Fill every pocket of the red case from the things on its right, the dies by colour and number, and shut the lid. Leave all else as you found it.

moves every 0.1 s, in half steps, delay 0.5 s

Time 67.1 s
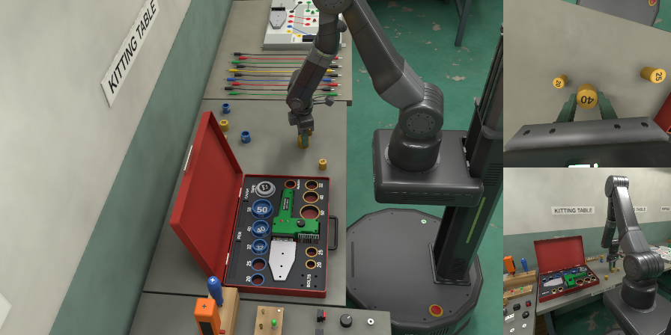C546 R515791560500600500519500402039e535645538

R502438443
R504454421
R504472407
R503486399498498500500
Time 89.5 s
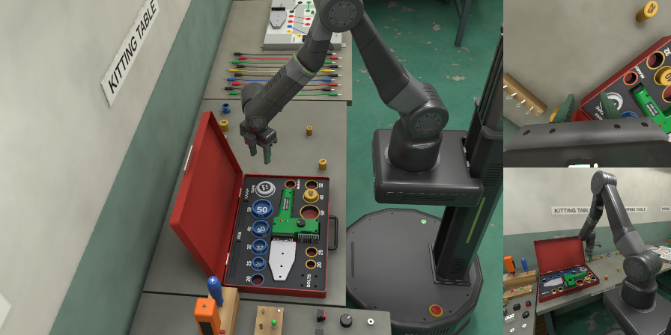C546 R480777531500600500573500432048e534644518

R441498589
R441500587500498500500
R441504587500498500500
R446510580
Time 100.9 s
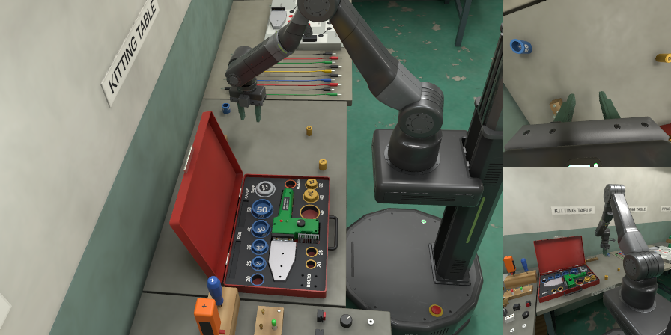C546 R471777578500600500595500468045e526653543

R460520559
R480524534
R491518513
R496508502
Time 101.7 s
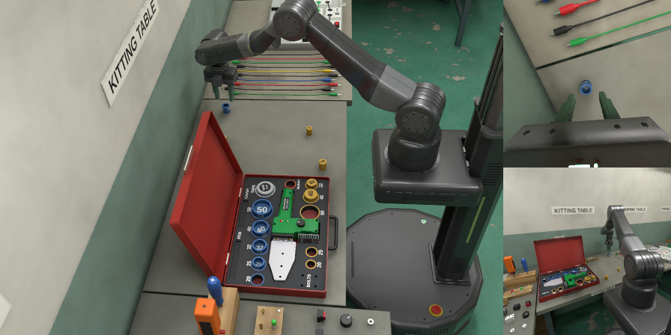C546 R448781611500600499595500467045e512677562

hold
hold
R502496496
hold
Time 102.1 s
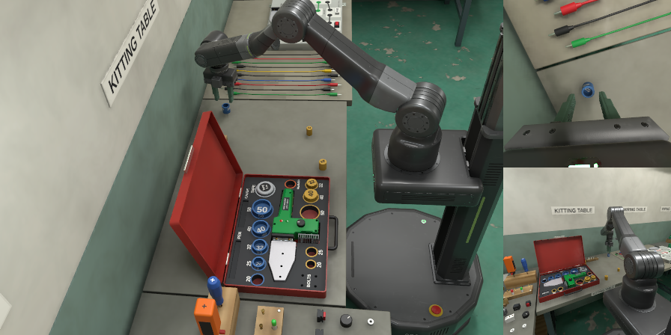C546 R448783612500600500595500467045e512679563

hold
R502498498
hold
R502498498
R502506498
R502514498502502500500
R504524498
R504530496
R502528496
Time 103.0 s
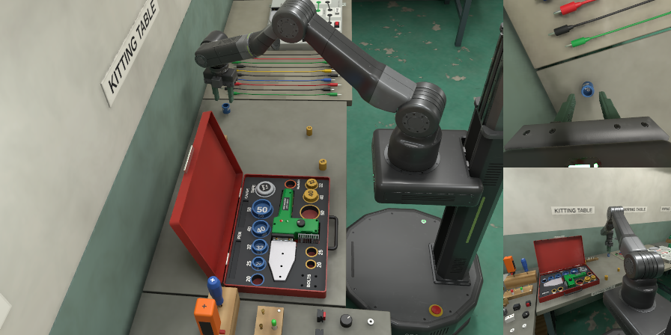C546 R448783612500600500595500467045e512678562

R502520498
hold
R502500498
hold
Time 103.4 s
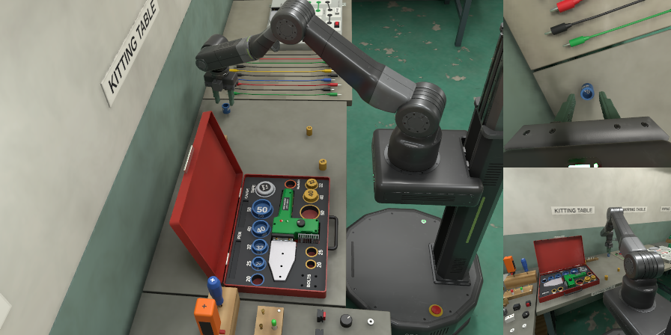C546 R448787611500600501594500467045e511680563

hold
R502498500500500500476
hold
hold
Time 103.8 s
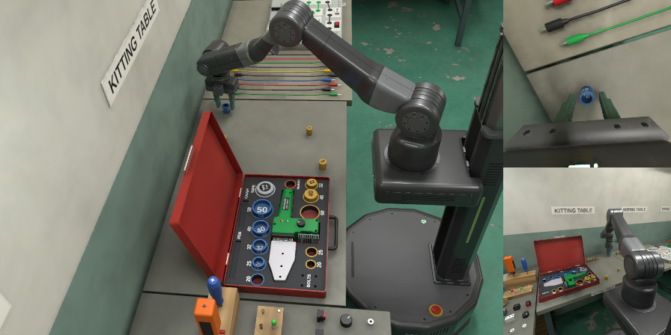C546 R448791611500600501594500467045e510682563

hold
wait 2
R502496498
R502482498500500500490
R502466496
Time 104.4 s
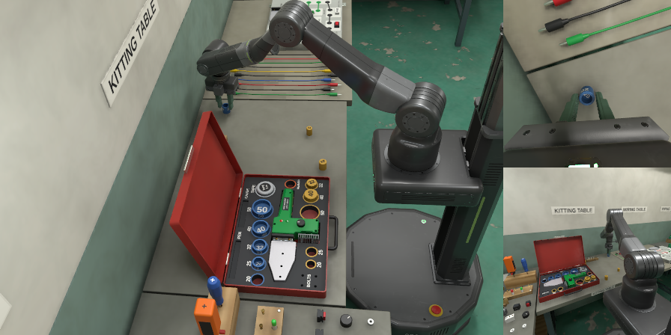C546 R448791611500600500594500467028e510682563

R507444487
R513430472
R525430447
R534446424
R541466409
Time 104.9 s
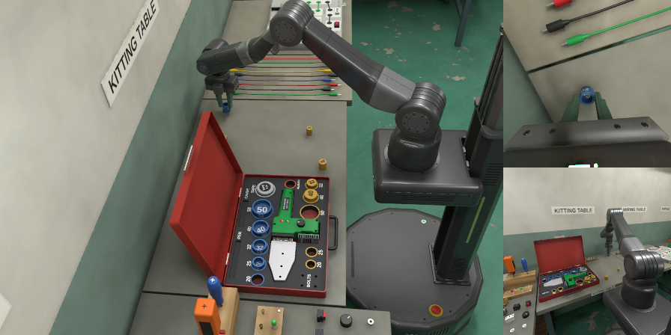C546 R448789611500600500594500467028e510681563

R544484403
R547494398
R547498398
R547498398500498500500
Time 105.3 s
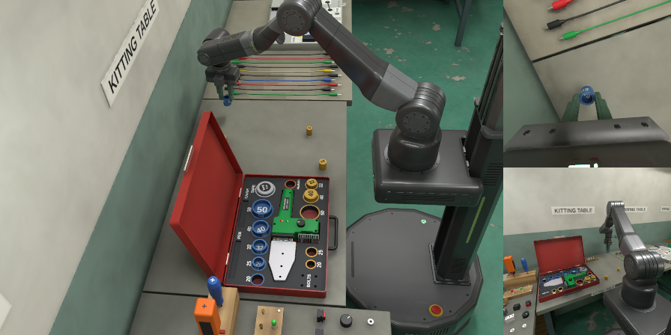C546 R452775603500600501594500467028e515670558

R547498398
R547498398
R546500401
R544500399
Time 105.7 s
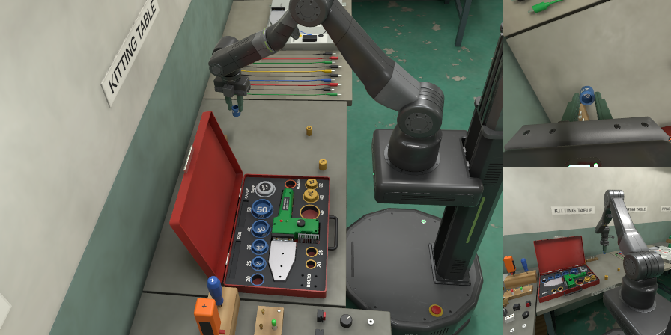C546 R461772582500600501594500467028e523657546

R539498397
R533498394
R527498393
R521498393498498500500
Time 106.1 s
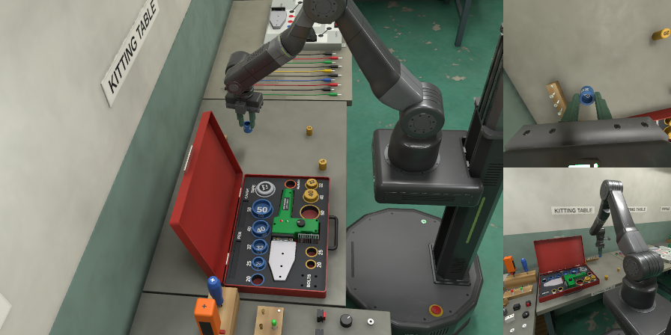C546 R471772560500600501595501467028e530648534

R513500392
R504500391
R500500389
R496498390
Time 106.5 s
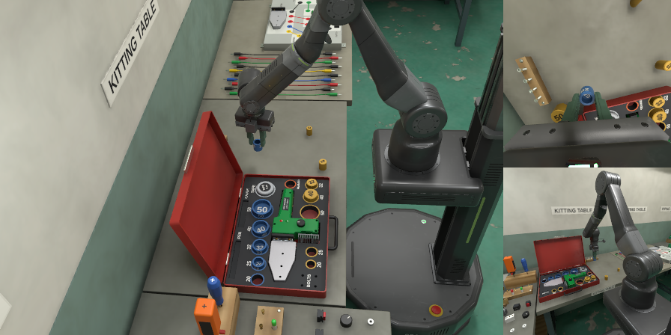C546 R479773537500600501595501467028e535643522

R495498392
R495498392
R495500392
R494498390
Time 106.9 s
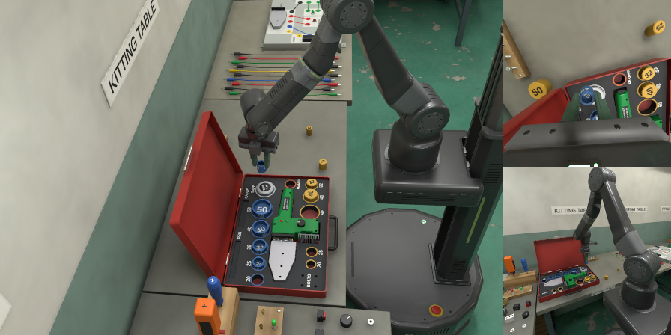C546 R481773514500600501595501468028e539642511

R492498390498498500500
R495498392
R495498392
R495500392
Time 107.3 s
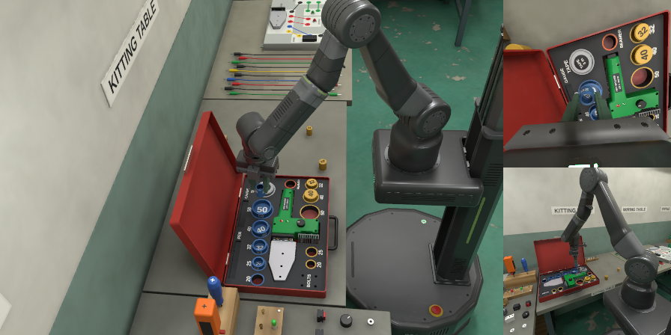C546 R479773489500600501595501468028e539643499

R495500392
R495502394
R495508396
R494520408
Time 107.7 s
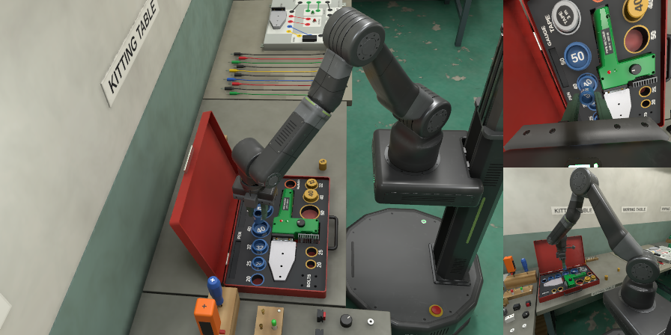C546 R478773465500600501595500469028e539647487

R496530426
R499534456
R500530482
R500518498
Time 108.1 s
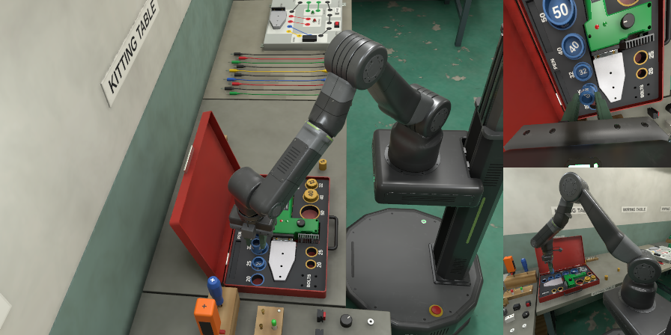C546 R476773441500600501595500469028e539654475

R502504502500498500500
R502498502
R502496502500500500500
R502498502
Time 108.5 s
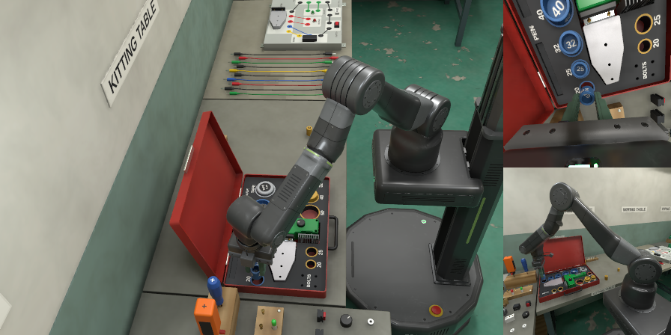C546 R475780428500600501595500469028e537662465

hold
R502498504
R503498506
hold
hold
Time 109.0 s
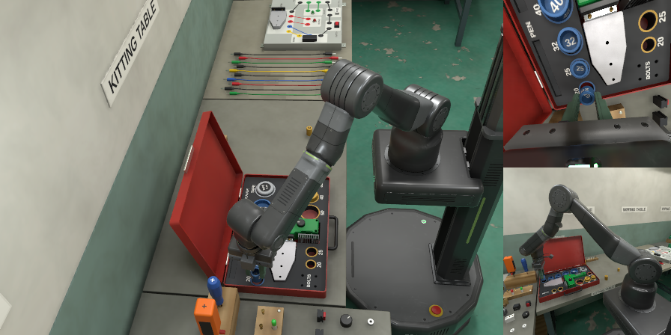C546 R475782427500600501595500470028e536664464

hold
hold
hold
hold
hold
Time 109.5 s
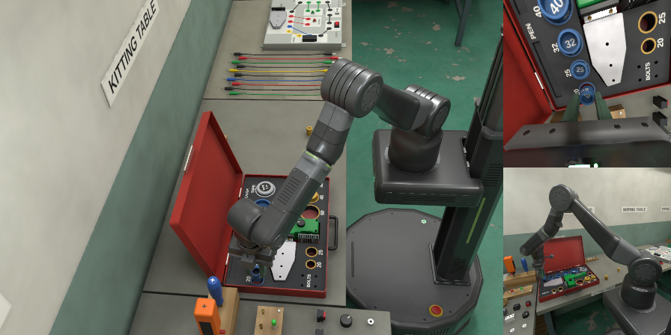C546 R475782428500600501595500469028e536663464

hold
R500506502
R500516502
R502524502
R502524502
R502522502
R502520502
R502510502
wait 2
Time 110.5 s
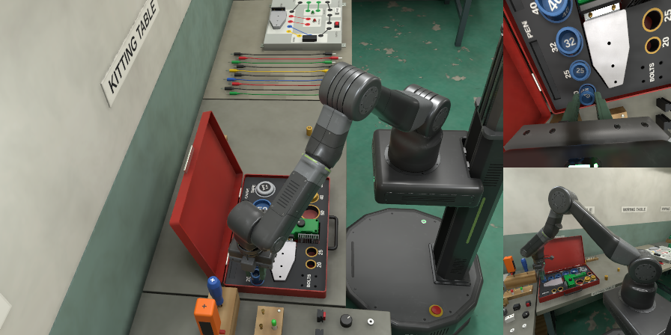C546 R475786428500600501595500469028e535665463

R502498500500500500513
hold
hold
hold
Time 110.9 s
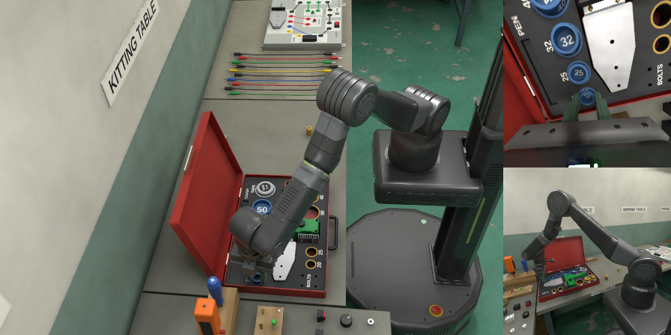C546 R475790428500600501595500469028e534668462

hold
hold
R502490502
R502476502
R505462510
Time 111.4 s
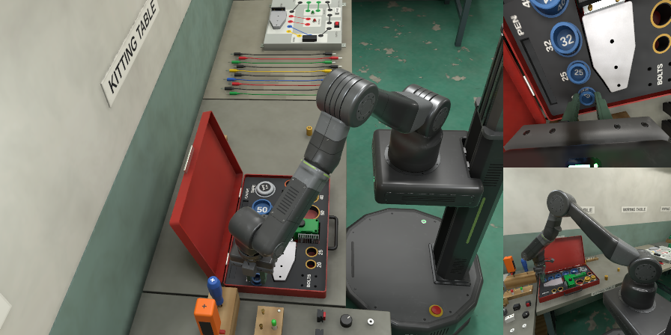C546 R475790428500600501595500470028e534668462

R511450523
R523452544
R535462567
R545476586
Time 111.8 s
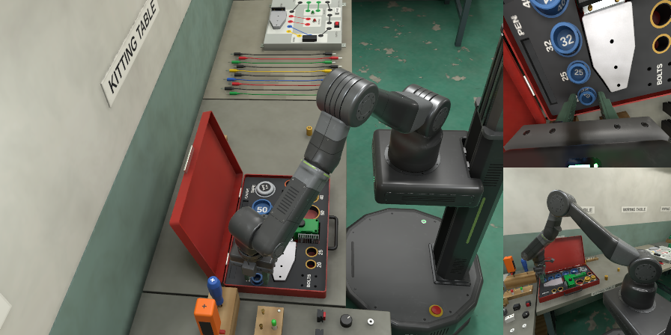C546 R475789428500600501595500470041e534667462

R550486593
R550494593500502500500
R550496593
R550498595
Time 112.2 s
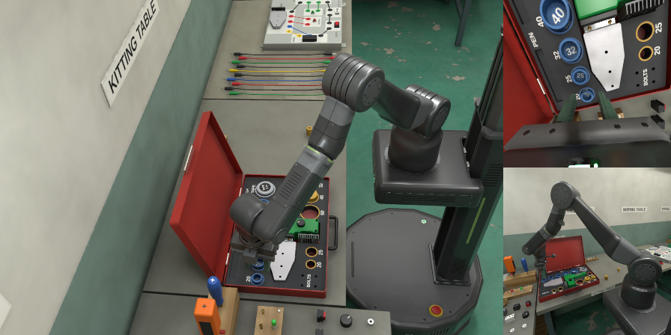C546 R477780433500600500595500470041e538660467

R550498595
R550498595
R550498595
R548498595500502500500
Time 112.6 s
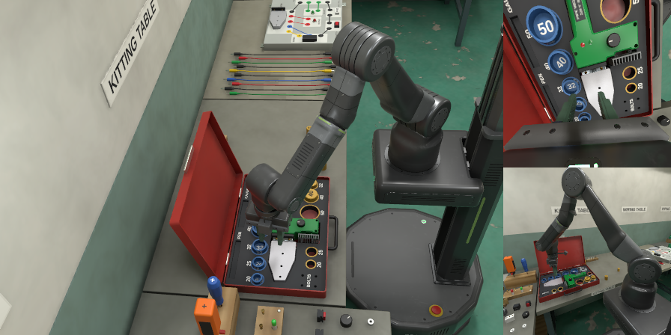C546 R487777452500600500595500469041e543649478

R548498595
R550500595
R550500595
R550498595
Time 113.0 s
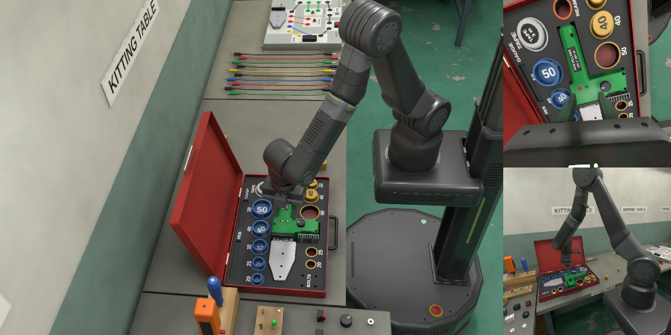C546 R498777472500600500595500469041e548642488

R550498595
R548500593502502500500
R548504593
R546508588
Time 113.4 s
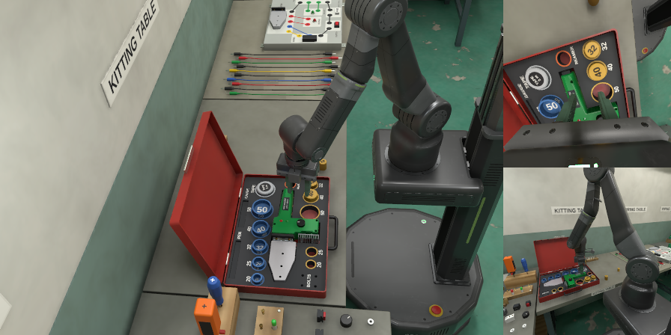C546 R509777493500600500595500468041e552637498

R541516578
R530522559
R518522534
R508518515
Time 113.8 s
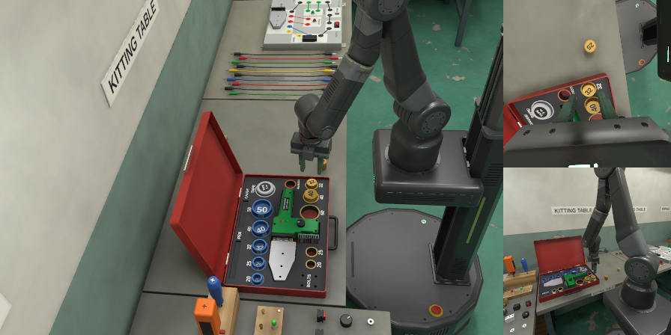C546 R519777514500600500595500467041e556633508

R505510506
R502504502
hold
hold
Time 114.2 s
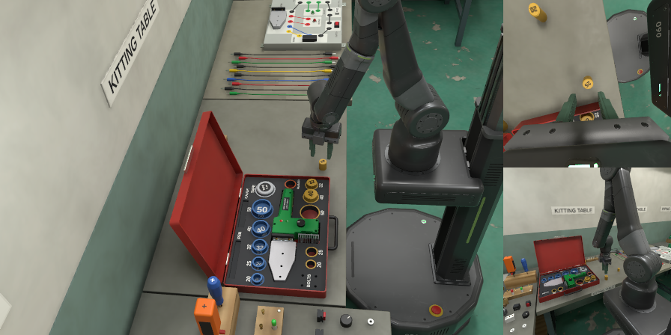C546 R528780530500600500594500467041e553634517

hold
hold
hold
R500500498
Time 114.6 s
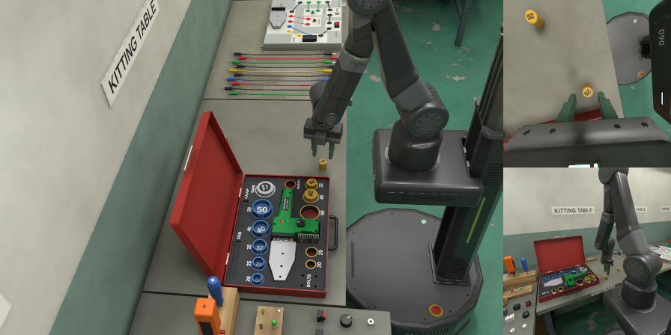C546 R529783532500600500594500467041e549635518

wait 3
R502508500
R502516500
R500524498
R500530498
R502528498
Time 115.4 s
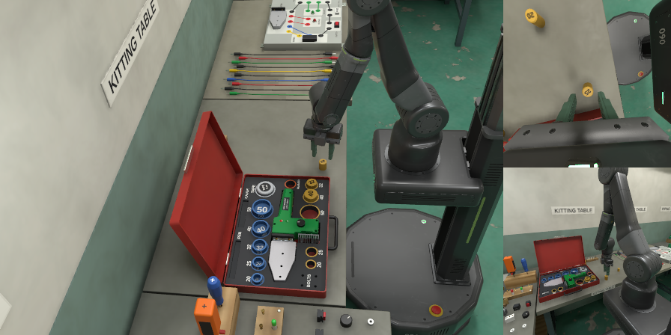C546 R529783532500600500594500467041e549635517

R502520500
hold
R500502500498502500500
hold
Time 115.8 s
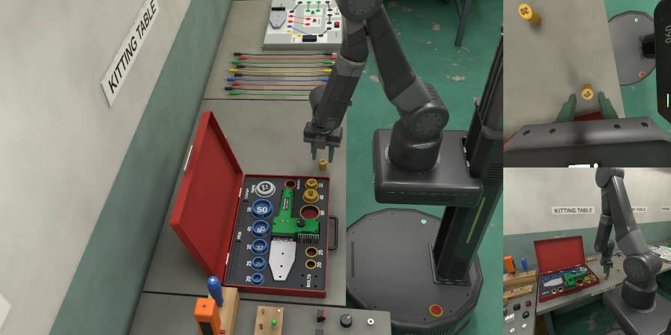C546 R529787532500600500594500467041e545638517

R502500500500500500500
hold
hold
R502498502500500500476
